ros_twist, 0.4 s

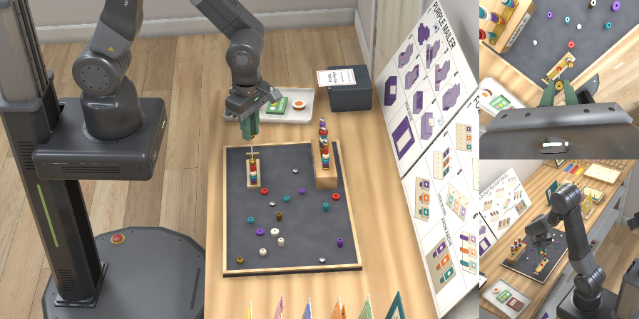R 422 -98 140, 0 0 -100, -57 -82 0, 18. Camera 597 -1517 1244, -11 76 -64, 99 9 -6

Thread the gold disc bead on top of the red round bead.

twist: {linear: {x: 0.001, y: 0.000, z: -0.074}, angular: {x: 0.00, y: 0.00, z: 0.00}}
gripper: {position: 0.000}
